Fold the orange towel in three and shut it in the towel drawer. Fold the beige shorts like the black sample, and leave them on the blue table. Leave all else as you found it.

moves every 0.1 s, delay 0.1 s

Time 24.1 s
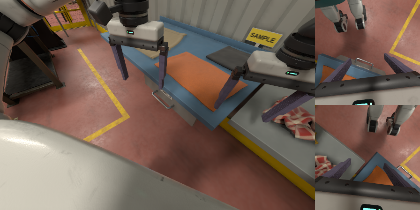C552 R562568301500600500407500536128e615518250 L484559328500600500407500536128e411512321 E521552

hold
R500498500 L500498500
R500492500e500492500 L500492500e500492500
R500484500e500484500 L500484500e500484500
R500478500e500479500 L500478500e500479500
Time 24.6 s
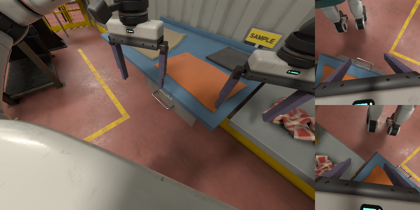C552 R562568301500600500407500536128e614519250 L484559327500600500407500536128e411513321 E521552

R500475500e499477500 L500475500e501477500
R500475500e499477500 L500475500e501478500
R500479500e500480500 L500479500e500480500
R500481500e500481500 L500482500e500480500
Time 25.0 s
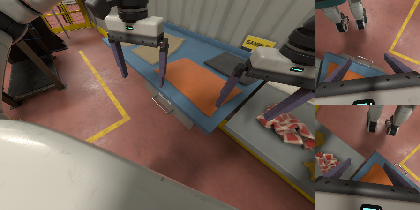C552 R562566301500600500407500536128e614518250 L484557328500600500407500536128e412512321 E521552

R500481500e500481500 L500481500e500480500
R500482500e500481500 L500481500e500481500
R499482500e500481500 L500481500e500481500
R500482500e500481500 L500482500e500482500
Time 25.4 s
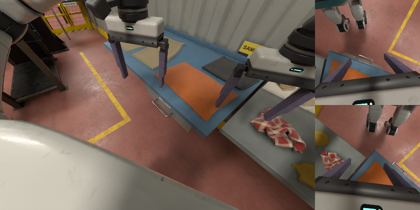C552 R562566301500600500407500536128e614519250 L484558327500600500407500536128e412512321 E521552

R500484500e500483500 L500484500e499483500
R500489500e501486500 L500490500e499486501
hold
hold
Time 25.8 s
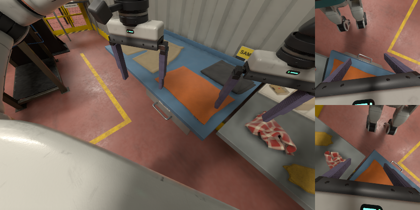C552 R562568301500600500407500536128e614519250 L484560328500600500407500536128e412513321 E521552

hold
hold
hold
B500500502
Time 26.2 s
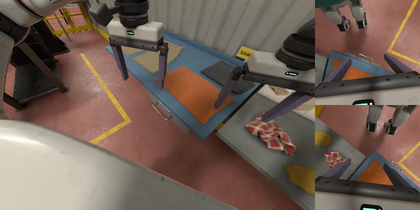C552 R562568301500600500407500536128e615519250 L484560327500600500407500536128e411513321 E521552

R500500500 B500500509
B500500520
L499500500 B500500532
R499500501 B500500543
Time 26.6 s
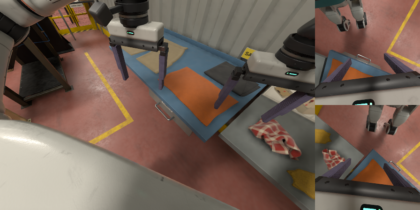C552 R562568301500600500407500536128e615519248 L484560327500600500407500536128e413513322 E521552

L499500500 B500500552
L499500500 B500500560
B500500567
B500500573
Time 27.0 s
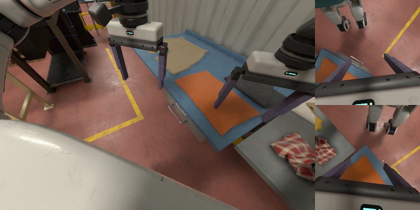C552 R562568301500600500407500536128e615519247 L483560327500600500407500536128e414513323 E521552

R499500500 B500500576
B500500576
B500500575
B500500573
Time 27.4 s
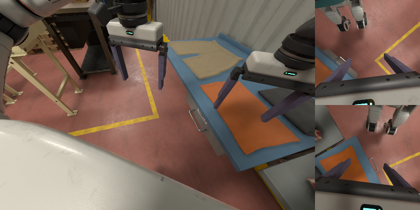C552 R562568301500600500407500536128e615519247 L483560327500600500407500536128e414513323 E521552

B500500569
B500500562
B500500554
B500500545
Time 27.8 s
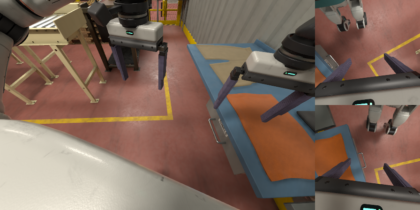C552 R562568301500600500407500536128e615519248 L483560327500600500407500536128e413513322 E521552

B500500535
R501499500 B500500524
L501500500 B500500512
R501500499 B503500503
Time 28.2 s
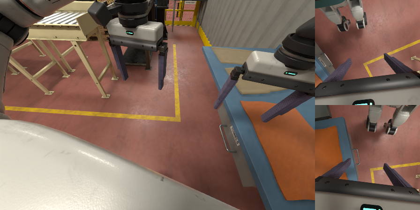C552 R562568301500600500407500536128e615519250 L483560327500600500407500536128e412513321 E521552

L501500500 B510500500
B520500500
B530500500
B539500500
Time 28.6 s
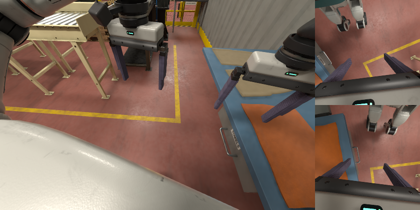C552 R562568301500600500407500536128e614519249 L484560328500600500407500536128e411513320 E521552

B547500501
B554500501
B560500500
B563500500
